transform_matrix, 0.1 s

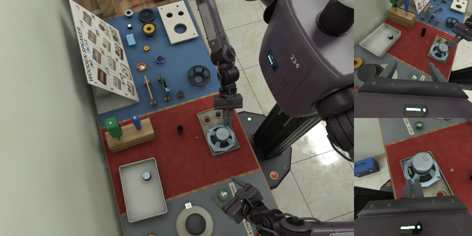R 216 -26 46, 15 64 -75, 97 -24 -1, 8. L 350 238 197, 29 -64 -71, -91 -42 0, 84. Base. Camera 513 323 1149, -9 -36 -93, -96 29 -3
right matrix: 0.180 0.972 0.152 0.216 0.727 -0.235 0.645 -0.026 0.662 -0.005 -0.749 0.046; gripper: 0.008
left matrix: 0.298 -0.909 0.291 0.350 -0.643 -0.416 -0.643 0.238 0.706 0.005 -0.709 0.197; gripper: 0.084
base: 0.000 0.000 0.000

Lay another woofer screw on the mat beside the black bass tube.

right matrix: 0.228 0.954 0.195 0.234 0.714 -0.300 0.632 -0.031 0.662 -0.005 -0.750 0.065; gripper: 0.000
left matrix: 0.298 -0.909 0.291 0.350 -0.643 -0.416 -0.643 0.238 0.706 0.005 -0.708 0.197
